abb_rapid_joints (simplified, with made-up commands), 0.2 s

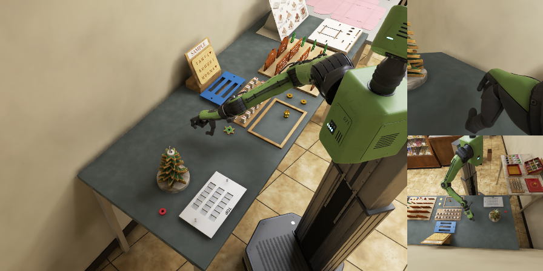R joints -25 49 95 -24 82, 417 -452 53, 37 14 -92, 78 -59 22, 29, tips 16 17 107, 16 78 108, 6 44 74, -10 40 66. Torso joints 851. Base. Camera 654 496 1159, -17 -63 -76, -97 25 1
MoveAbsJ [-25.5,48.9,95.0,-23.9,82.2], v10, fine, tool0;
g_MoveTo 28.6;
Set_thumb [16.3,16.9,106.5];
Set_index [16.2,77.5,107.9];
Set_middle [6.4,43.5,73.9];
Set_ring [-9.9,40.1,65.7];
Set_torso [850.6];
Set_base [0.0,0.0,0.0];

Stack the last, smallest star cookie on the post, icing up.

MoveAbsJ [-34.7,55.9,90.2,-7.8,86.0], v400, fine, tool0;
g_MoveTo 28.8;
Set_thumb [16.2,16.5,106.3];
Set_index [15.9,77.8,107.9];
Set_middle [6.4,43.5,74.0];
Set_ring [-9.9,40.1,65.8];
Set_base [-0.1,0.0,0.0];
